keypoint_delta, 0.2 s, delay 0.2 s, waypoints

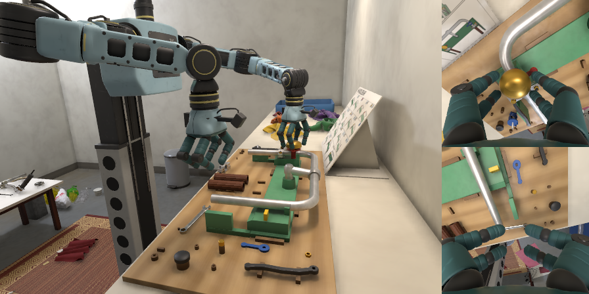R -36 202 555, 0 100 0, -55 0 -83, 25, tips 19 -21 109, 19 20 109, -19 20 109, -19 -21 109. L 243 257 940, 0 100 0, -78 0 -62, 49, tips 19 33 131, 19 -33 131, -19 -33 131, -19 33 131. Base. Camera 364, -2 26 96, 100 6 0

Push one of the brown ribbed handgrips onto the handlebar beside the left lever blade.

R500499500t500500500i500500500m500501500r500500500 L498488501497499496504499502t500499500m500499500r500501500 B500500500
